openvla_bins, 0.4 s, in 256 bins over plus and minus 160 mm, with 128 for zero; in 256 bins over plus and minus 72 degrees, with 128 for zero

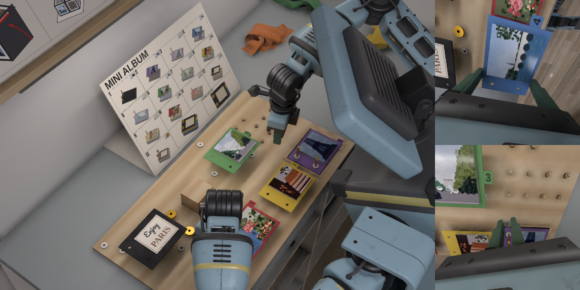R 167 -22 1536, 0 64 77, 33 -73 60, 15. L 9 257 1251, -1 65 76, 82 44 -37, 99. Base. Camera 1224, 0 -65 -76

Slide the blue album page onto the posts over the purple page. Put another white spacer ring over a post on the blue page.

118 80 118 128 128 128 23 182 64 178 128 128 128 221 128 128 128
